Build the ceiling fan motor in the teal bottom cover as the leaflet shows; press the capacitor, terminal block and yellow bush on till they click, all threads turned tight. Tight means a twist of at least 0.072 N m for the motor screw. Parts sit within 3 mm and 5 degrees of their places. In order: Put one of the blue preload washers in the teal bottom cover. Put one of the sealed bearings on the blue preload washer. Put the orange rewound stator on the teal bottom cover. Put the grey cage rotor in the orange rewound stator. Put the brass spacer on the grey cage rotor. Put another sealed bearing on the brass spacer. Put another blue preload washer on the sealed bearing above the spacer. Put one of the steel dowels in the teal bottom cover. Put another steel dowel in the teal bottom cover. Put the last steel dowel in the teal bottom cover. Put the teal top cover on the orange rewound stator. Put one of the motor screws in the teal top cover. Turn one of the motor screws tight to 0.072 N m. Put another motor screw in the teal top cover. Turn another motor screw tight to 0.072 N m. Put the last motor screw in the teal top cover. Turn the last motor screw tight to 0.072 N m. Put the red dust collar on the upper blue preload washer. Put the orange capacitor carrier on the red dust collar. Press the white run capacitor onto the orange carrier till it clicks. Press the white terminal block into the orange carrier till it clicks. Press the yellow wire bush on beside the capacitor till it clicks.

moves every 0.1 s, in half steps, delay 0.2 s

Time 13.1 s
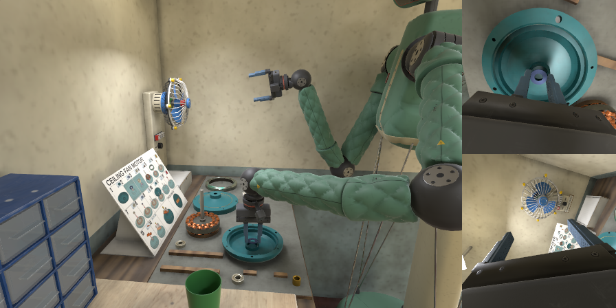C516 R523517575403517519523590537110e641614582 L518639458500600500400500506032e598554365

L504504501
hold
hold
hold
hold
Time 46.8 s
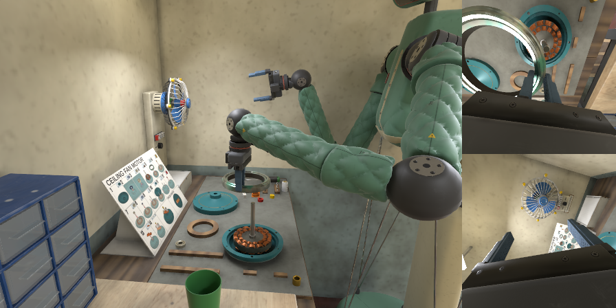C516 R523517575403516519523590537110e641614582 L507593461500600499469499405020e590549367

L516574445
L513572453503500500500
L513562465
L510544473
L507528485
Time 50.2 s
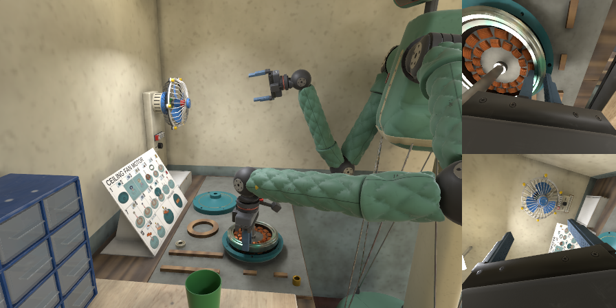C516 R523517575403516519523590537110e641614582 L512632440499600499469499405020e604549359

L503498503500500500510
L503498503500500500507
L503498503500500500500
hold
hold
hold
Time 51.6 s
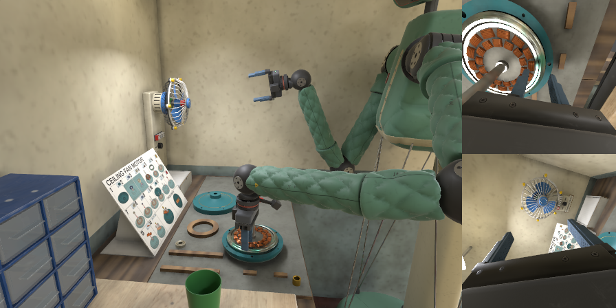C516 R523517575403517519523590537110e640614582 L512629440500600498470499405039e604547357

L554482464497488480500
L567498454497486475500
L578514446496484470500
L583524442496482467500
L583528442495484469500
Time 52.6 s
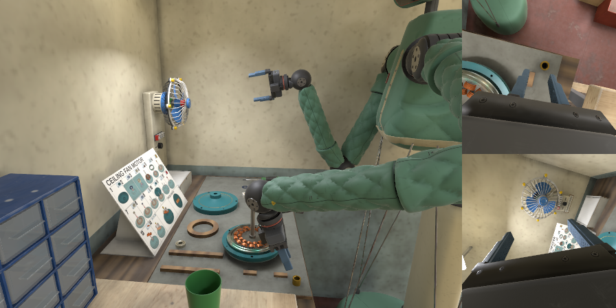C516 R523517575403516519523590537110e641614582 L541631419539592497491500400039e611530348

L511500494499498496500
hold
hold
hold
hold
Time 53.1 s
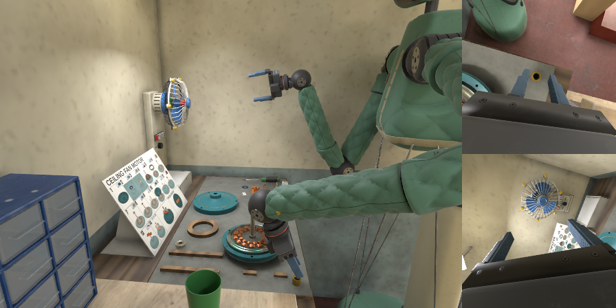C516 R523517575403517519523590537110e641614582 L546633415545589498495500400039e611528347

L503502503
L503508503
L503518503
L501526501
L503530503
L501528504
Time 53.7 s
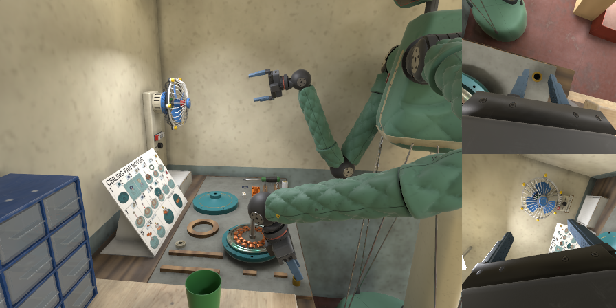C516 R523517575403517519523590537110e640614582 L546637415545589498495500400039e612532348

L503522503
L501514501
hold
hold
hold
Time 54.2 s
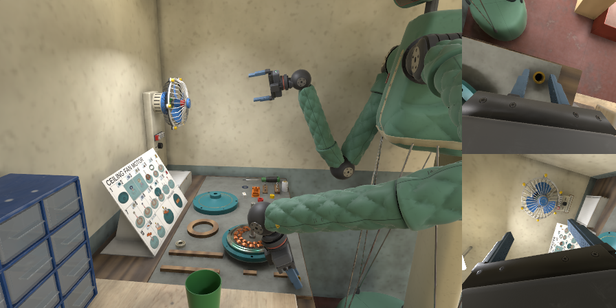C516 R523517575403517519523590537110e640614582 L546643416546589498495500400039e612537350

hold
hold
L503496500500500500461
hold
hold
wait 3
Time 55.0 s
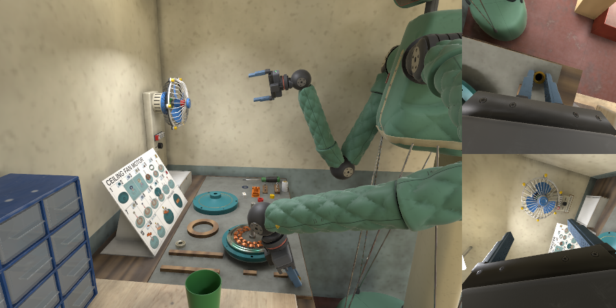C516 R523517575403517519523590537110e640614582 L546643416546589498495500400022e612537350

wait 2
L503492503
L503488503
L500482503500498500500
L497476508500496500500
L490462518500490500500
L481452527500484500500
L473442538500478500500
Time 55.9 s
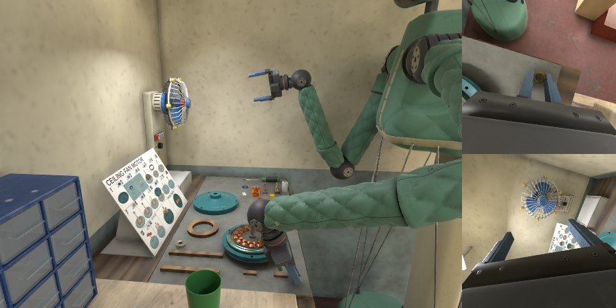C516 R523517575403516519523590537110e640614582 L546639417546589499497500400022e612535349

L466436548500472500500
L461430555500468500500
L455426560500464500500
L455424563500462500500
L454420565500462500500
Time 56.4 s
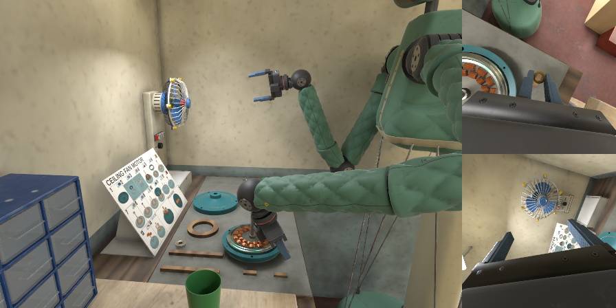C516 R523517575403517519523590537110e640614582 L537624428545589509520500402022e608537351

L454422562501464501500
L455426560501464501500
L455432557500464500500
L460442553500468500500
L467454546500474500500
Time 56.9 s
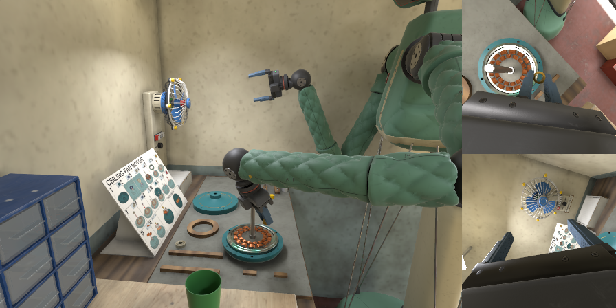C516 R523517575403517519523590537110e640614582 L525605444539589523551500414022e602542356

L476466535500480500500
L486480522500486500500
L493488513500492500500
L499492507501496501500
hold
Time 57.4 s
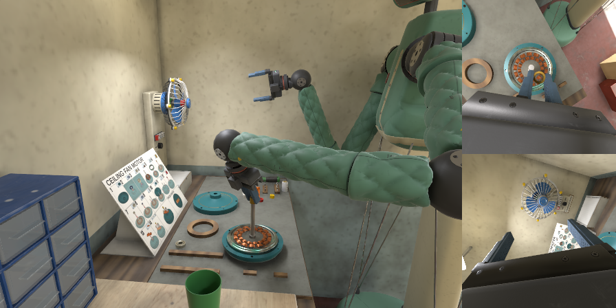C516 R523517575403517519523590537110e640614582 L517597453535589529565499424022e599545359

hold
hold
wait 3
L504496504
L504498510
L505498517
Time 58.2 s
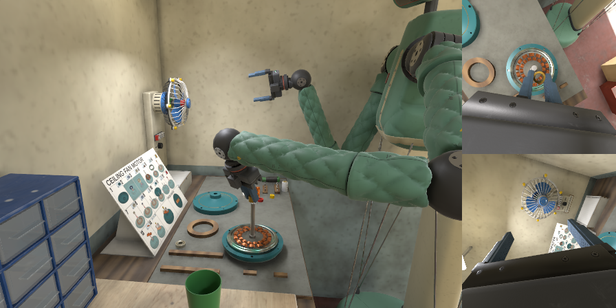C516 R523517575403517519523590537110e641614582 L517597454534589531567500426022e599546360

L507500521
L507504521
L507508518
L506512511
L504512504
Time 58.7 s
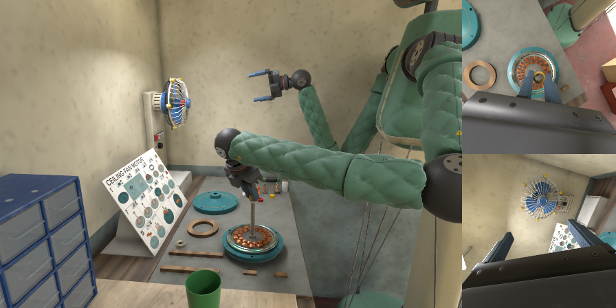C516 R523517575403517519523590537110e641614582 L518598457534589531567500426022e598548361

L504512501
L503510500
L501506501
hold
L504498501
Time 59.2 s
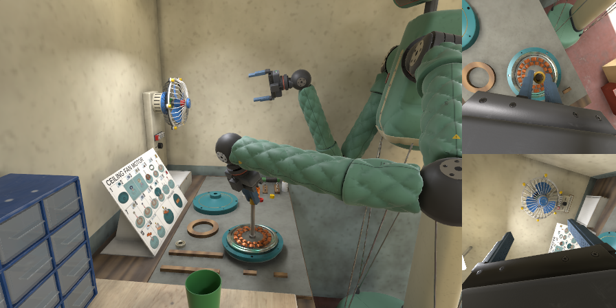C516 R523517575403517519523590537110e641614582 L518602458534589531567500426022e598550362

hold
hold
L501496501
hold
L501504501
L504514501
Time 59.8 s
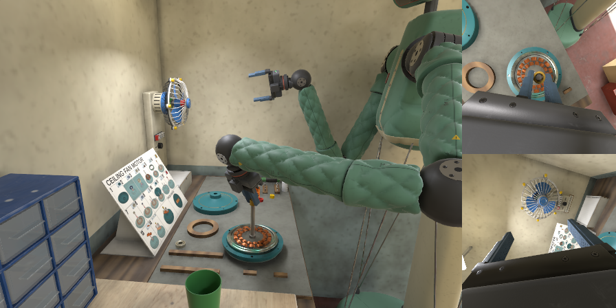C516 R523517575403516519523590537110e641614582 L518602459534589531567500426022e598551363

L504532501
L503548500
L503562500
L503570500
L504572501
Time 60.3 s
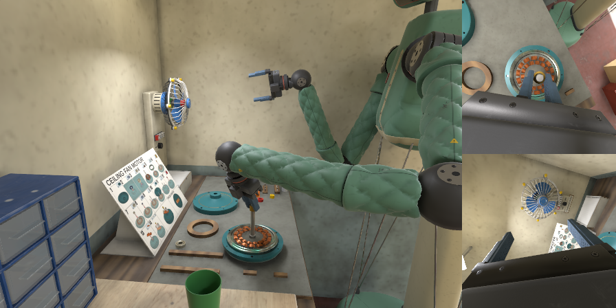C516 R523517575403517519523590537110e640614582 L518610459534589531567500426022e599554364

L501566501499500501500
L501554501
L504542501
L503524500
L503512500
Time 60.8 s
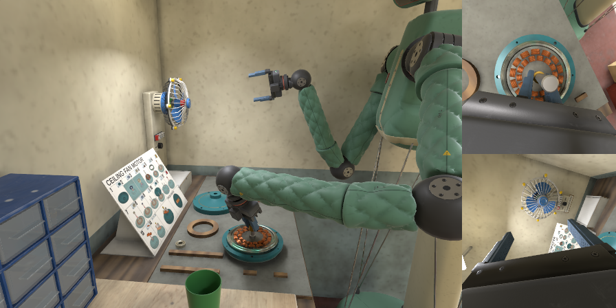C516 R523517575403517519523590537110e640614582 L518627459534589530567500426022e600560368

hold
hold
hold
L503502500500500500510
hold
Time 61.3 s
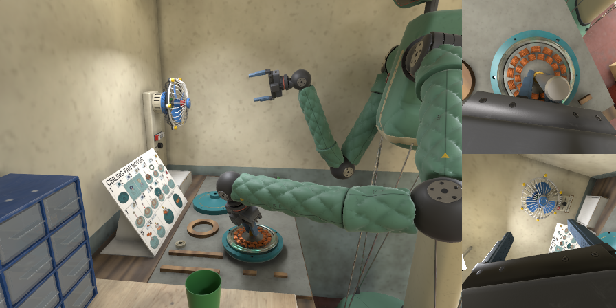C516 R523517575403516519523590537110e641614582 L518630459534589530567500426022e601562368

hold
L503494503
hold
hold
hold
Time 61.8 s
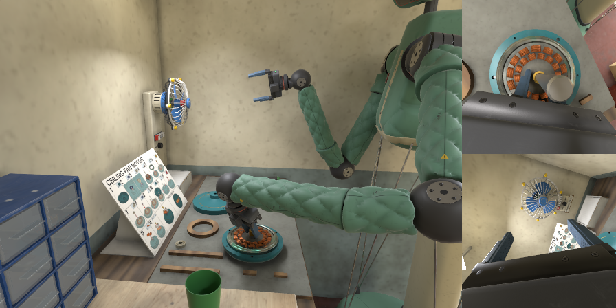C516 R523517575403517519523590537110e640614582 L518631459534589530567500425032e601562368

hold
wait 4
L503488500500500500518
L503478500
L503460500
L501442501
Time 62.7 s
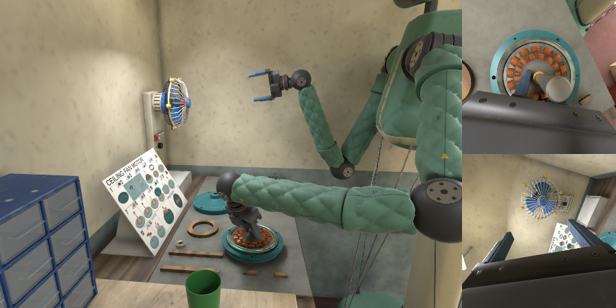C516 R523517575403517519523590537110e640614582 L518630459534589530567500425032e601561368

L501418501
L503404503
L503398500
L501406501
L499422501500498500500
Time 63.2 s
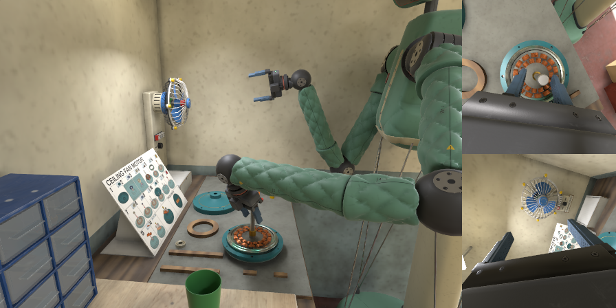C516 R523517575403516519523590537110e641614582 L518614459534589530567500426050e599555365

L491442503500496500500
L476470504500490500500
L459498504500484500500
L441524505500478500500
L426538508500472500500
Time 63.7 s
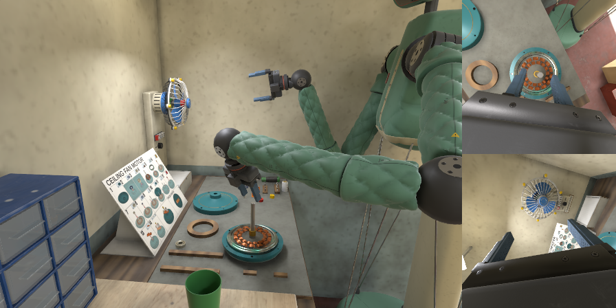C516 R523517575403516519523590537110e641614582 L515598459532589531569500428050e596549363

L415550508500468500500
L405558509500464500500
L402564509499462501500
L404566507499462501500
L401566507499462501500
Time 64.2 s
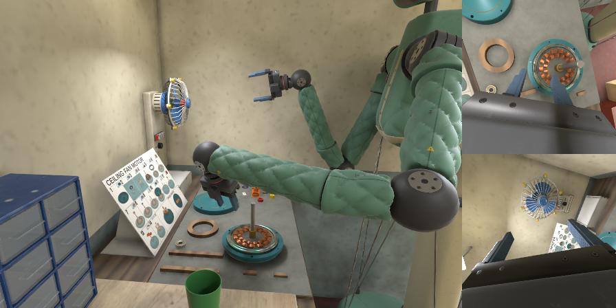C516 R523517575403517519523590537110e640614582 L493610461523589540587499450050e588562376

L404566507499464501500
L408560506500466503500
L414558506500466503500
L431546503497472503500
L445536504497478503500
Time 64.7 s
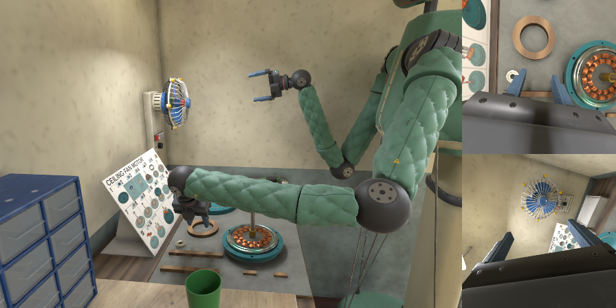C516 R523517575403517519523590537110e641614581 L470626462512589545597499477050e581570390

L463524502499486501500
L477514503500490503500
L492504500
hold
hold
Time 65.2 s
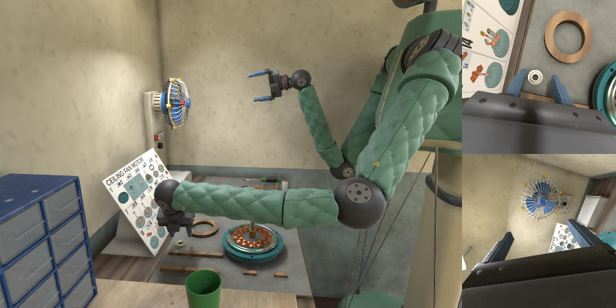C516 R523517575403517519523590537110e641614581 L456635463503589545600499494050e575573400

hold
hold
L503500500
L503504500
L503514500
L503522500
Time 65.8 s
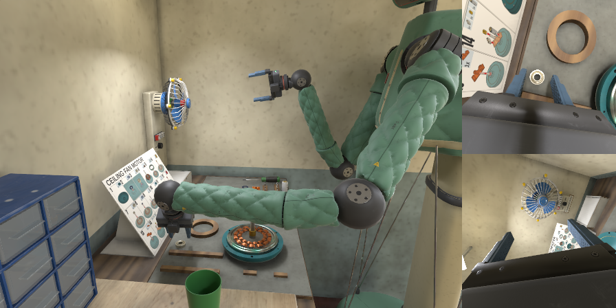C516 R523517575403517519523590537110e641614581 L456636463502589545600500495050e575574400

L503526500
L503524500
L501516499
L501508499
L503500500
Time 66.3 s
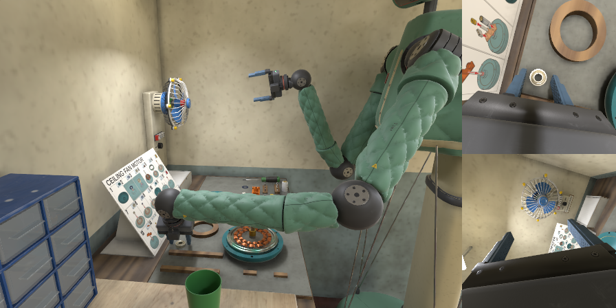C516 R523517575403517519523590537110e641614581 L456642463502589545600500495050e576575402

hold
L503496500
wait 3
L501496501500500500460
L501496501500500500460
L504496501500500500460
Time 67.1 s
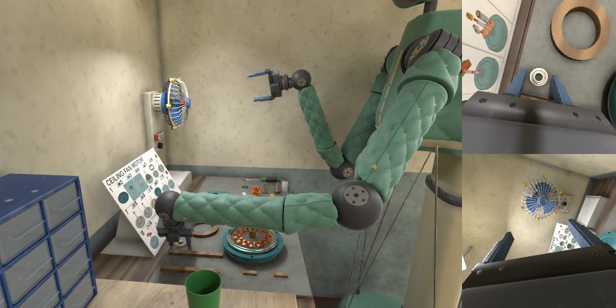C516 R523517575403517519523590537110e641614581 L456643462502589545600500495050e576576402

L504496501500500500467
hold
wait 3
L503492500
L503486500
L508478500
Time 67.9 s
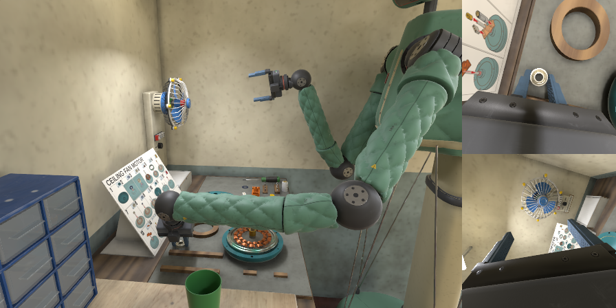C516 R523517575403517519523590537110e641614581 L456643462503589545600500495033e576576403

L517472500
L530462496
L544452493
L561442491
L574436490e539480442
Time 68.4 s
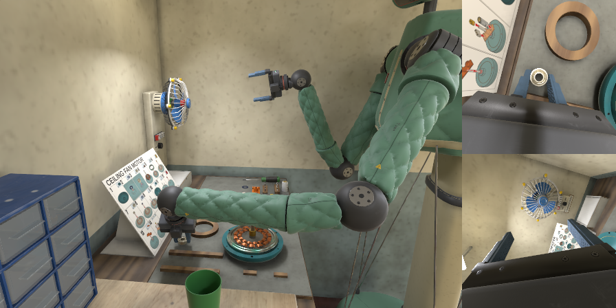C516 R523517575403517519523590537110e641614581 L459639462502589545600500495033e578575398

L585432490e545474434
L592426488
L595426488
L595424488
L593426487
